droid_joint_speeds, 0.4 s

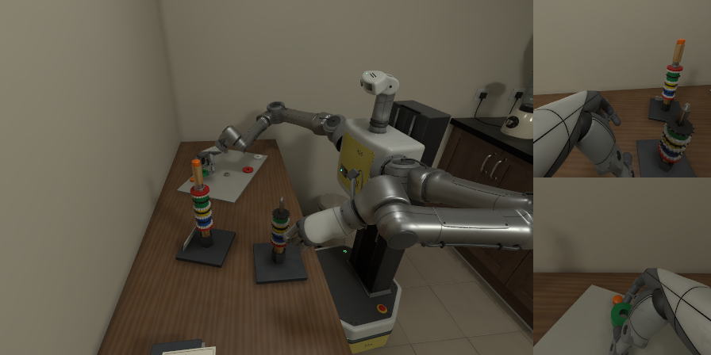R joints 58 75 -67 111 43 -49 107, 719 -317 47, 24 44 -87, 88 -47 0, 24, tips 15 23 122, 17 77 123, 7 48 68, -11 47 60. L joints 89 119 -84 118 -63 43 -148, 479 372 230, 8 -49 -87, -99 -16 0, 32, tips 14 -17 123, 16 -84 124, 7 -47 80, -11 -43 71. Torso joints 564. Base. Camera 691 834 710, -21 -83 -52, -97 23 2

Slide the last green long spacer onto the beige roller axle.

[0.03, 0.00, 0.01, 0.03, 0.02, -0.04, 0.00, 0.92, 0.000, 0.000, 0.000, 0.000, 0.000, 0.000, 0.000, 0.000, 0.000, 0.000, 0.000, 0.000, 0.00, 0.00, 0.00, 0.00, 0.00, 0.00, 0.00, 0.70, 0.000, 0.000, 0.000, 0.000, 0.000, 0.000, 0.000, 0.000, 0.000, 0.000, 0.000, 0.000, 0.000, 0.000, 0.000, 0.000]
